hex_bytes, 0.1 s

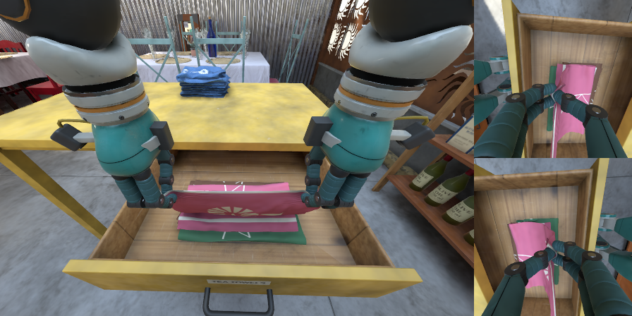R 125 209 161, -1 100 6, -1 6 -100, 0, tips 0 -5 146, 12 7 147, -12 5 147. L -119 214 161, 0 100 5, 2 -5 100, 0, tips 0 8 143, 12 -3 145, -12 -3 146. Base. Head 0 40. Camera 1050, 0 64 77, 100 0 0

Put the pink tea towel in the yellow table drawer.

7FF8198517EF7FF800FFF8008008008008008008008008007FA7DF84480D800801FFF800800800800800800800800800800800800800800
